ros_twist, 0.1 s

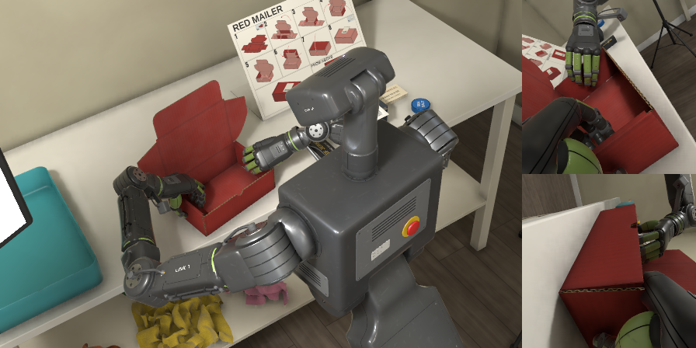R 527 -112 31, 68 18 -71, -5 98 19, 4, tips 15 33 124, 21 50 125, 6 52 125, -12 55 121, -27 60 109. L 515 107 45, 0 -16 -99, 2 99 -16, 32, tips 15 -24 124, 21 -70 125, 4 -73 125, -13 -69 121, -27 -71 109. Base. Camera -654 700 1391, 59 -41 -69, -64 -76 -9

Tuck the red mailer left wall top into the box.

right_twist: {linear: {x: 0.000, y: 0.000, z: 0.000}, angular: {x: 0.00, y: 0.00, z: 0.00}}
right_gripper: {position: 0.000}
right_thumb: {thumb_x: 0.000, thumb_y: 0.000, thumb_z: 0.000}
right_index: {index_x: 0.000, index_y: 0.000, index_z: 0.000}
right_middle: {middle_x: 0.000, middle_y: 0.000, middle_z: 0.000}
right_ring: {ring_x: 0.000, ring_y: 0.000, ring_z: 0.000}
right_little: {little_x: 0.000, little_y: 0.000, little_z: 0.000}
left_twist: {linear: {x: 0.005, y: 0.011, z: -0.013}, angular: {x: 0.19, y: -0.02, z: -0.09}}
left_gripper: {position: 0.018}
left_thumb: {thumb_x: 0.005, thumb_y: -0.015, thumb_z: -0.001}
left_index: {index_x: 0.000, index_y: 0.012, index_z: 0.001}
left_middle: {middle_x: 0.000, middle_y: 0.017, middle_z: 0.000}
left_ring: {ring_x: 0.000, ring_y: 0.000, ring_z: 0.000}
left_little: {little_x: 0.000, little_y: 0.000, little_z: 0.000}
cmd_vel: {linear: {x: 0.000, y: 0.000}, angular: {z: 0.00}}
